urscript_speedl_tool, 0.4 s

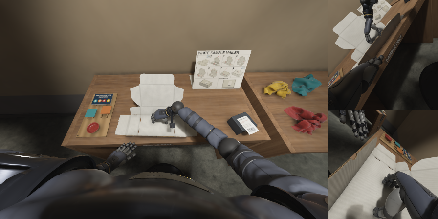R -30 704 347, 0 100 3, -99 -1 15, 72, tips 15 3 124, 21 91 126, 4 89 125, -12 91 121, -28 93 108. L -230 705 93, 0 100 3, -48 3 -88, 31, tips 56 -104 75, 27 -146 95, 5 -153 102, -17 -145 97, -40 -121 87. Base. Head 8 57. Camera 721, 0 84 54, 100 0 0

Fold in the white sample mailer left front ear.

speedl(in_tool([0.000, 0.000, 0.000, 0.00, 0.00, 0.00]), a=5) # right
rq_move(104) # right
set_thumb([0.000, 0.000, 0.000]) # right
set_index([0.000, 0.000, 0.000]) # right
set_middle([0.000, 0.000, 0.000]) # right
set_ring([0.000, 0.000, 0.000]) # right
set_little([0.000, 0.000, 0.000]) # right
speedl(in_tool([-0.177, 0.038, -0.040, -0.45, -0.04, 0.65]), a=5) # left
rq_move(175) # left
set_thumb([0.000, 0.000, 0.000]) # left
set_index([0.000, 0.000, 0.000]) # left
set_middle([0.000, 0.000, 0.000]) # left
set_ring([0.000, 0.000, 0.000]) # left
set_little([0.000, 0.000, 0.000]) # left
set_base([0.000, 0.000, 0.000])
set_head([0.00, 0.00])
